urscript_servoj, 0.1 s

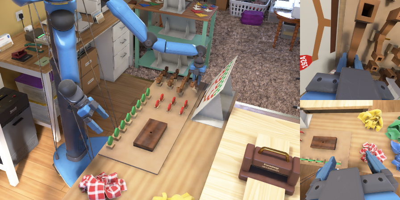R joints 55 0 130 39 -109 -50, 389 -428 268, 61 16 -78, 26 -97 0, 94. L joints 17 36 51 0 -87 -107, 614 381 83, 0 1 -100, -100 0 0, 23. Torso joints 765. Base. Camera 999 -1371 1204, -30 75 -59, 92 39 3
servoj([0.9609, -0.0046, 2.2707, 0.6766, -1.9102, -0.8720]) # right
rq_move(0) # right
servoj([0.2982, 0.6278, 0.8988, -0.0053, -1.5242, -1.8687]) # left
rq_move(194) # left
set_torso([0.765])
set_base([0.000, 0.000, 0.0000])

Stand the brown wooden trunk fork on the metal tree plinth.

servoj([0.9624, -0.0035, 2.2682, 0.6775, -1.9102, -0.8733]) # right
servoj([0.2426, 0.5696, 1.0356, -0.0058, -1.6071, -1.8139]) # left
rq_move(254) # left
set_base([0.000, 0.000, 0.0001])
